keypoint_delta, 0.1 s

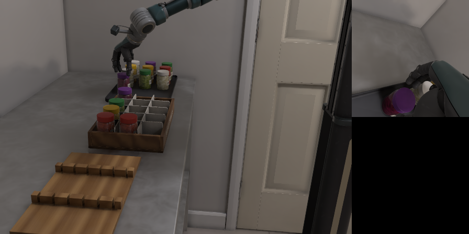R -189 353 1407, -1 100 1, -65 -1 76, 55, tips 16 12 125, 24 82 126, 6 81 126, -10 40 66, -22 39 60. Base. Camera 446, 1 36 93, 100 -3 0

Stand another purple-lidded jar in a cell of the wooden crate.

R500516500503499497497499504t500499500i500500500m500499500r500500500l500500500 B500500500
